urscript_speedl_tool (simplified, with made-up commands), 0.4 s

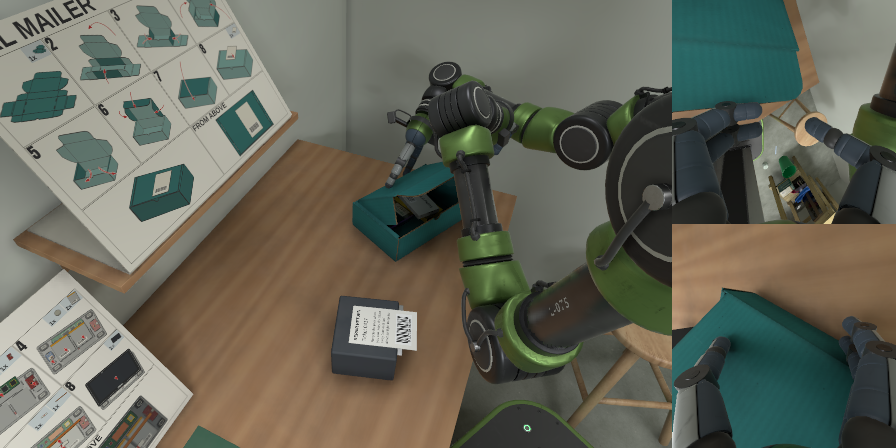R 135 647 823, -40 88 -27, 33 41 85, 124, tips 0 -71 146, 12 70 147, -12 70 147. L 289 533 716, 21 92 33, 78 -37 50, 42, tips 0 30 129, 12 -29 131, -12 -29 131. Camera 740, -1 70 71, 100 1 0

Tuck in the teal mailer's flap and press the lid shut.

right: speedl(in_tool([0.000, 0.000, 0.000, 0.00, 0.00, 0.00]), a=5)
right: rq_move(1)
right: set_thumb([0.000, 0.000, 0.000])
right: set_index([0.000, 0.000, 0.000])
right: set_middle([0.000, 0.000, 0.000])
left: speedl(in_tool([0.011, -0.015, 0.038, -0.01, 0.23, 0.10]), a=5)
left: rq_move(171)
left: set_thumb([0.000, 0.000, 0.000])
left: set_index([0.000, 0.000, 0.000])
left: set_middle([0.000, 0.000, 0.000])
